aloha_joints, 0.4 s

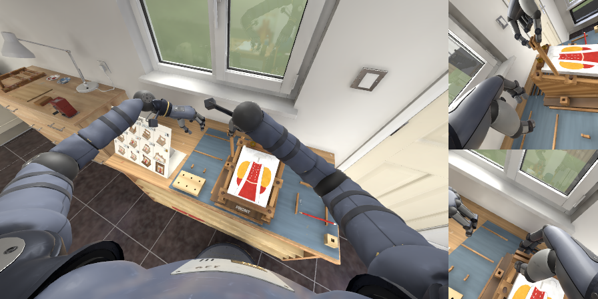R joints 52 11 -55 109 18 -102 78, 536 24 1141, 9 25 -96, 98 -21 4, 12, tips 15 34 124, 23 62 125, 6 62 125, -10 43 55, -22 42 51. L joints 55 48 -54 83 106 -59 -54, 589 187 1086, 9 -25 -96, -32 91 -26, 40, tips 15 -19 125, 24 -74 126, 6 -75 125, -10 -40 66, -21 -39 59. Torso joints 854. Base. Head 6 52. Camera 125 9 1558, 61 6 -79, 11 -99 0
[0.954, 0.833, -0.942, 1.452, 1.845, -1.026, -0.939, 0.42, 0.015, -0.019, 0.125, 0.024, -0.074, 0.126, 0.006, -0.075, 0.125, -0.010, -0.040, 0.066, -0.021, -0.039, 0.059, 0.916, 0.200, -0.961, 1.911, 0.319, -1.785, 1.365, 0.13, 0.015, 0.034, 0.124, 0.023, 0.062, 0.125, 0.006, 0.062, 0.125, -0.010, 0.043, 0.055, -0.022, 0.042, 0.051, 0.854, 0.000, 0.000, 0.000, 0.105, 0.909]

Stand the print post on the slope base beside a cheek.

[0.954, 0.833, -0.941, 1.452, 1.845, -1.026, -0.939, 0.42, 0.016, -0.019, 0.124, 0.024, -0.074, 0.126, 0.006, -0.075, 0.125, -0.010, -0.040, 0.066, -0.021, -0.039, 0.059, 0.890, 0.083, -1.210, 1.673, 0.079, -1.664, 1.485, 0.00, 0.018, 0.058, 0.114, 0.021, 0.049, 0.121, 0.006, 0.049, 0.119, -0.011, 0.043, 0.056, -0.022, 0.042, 0.051, 0.854, 0.000, 0.000, 0.000, 0.105, 0.909]
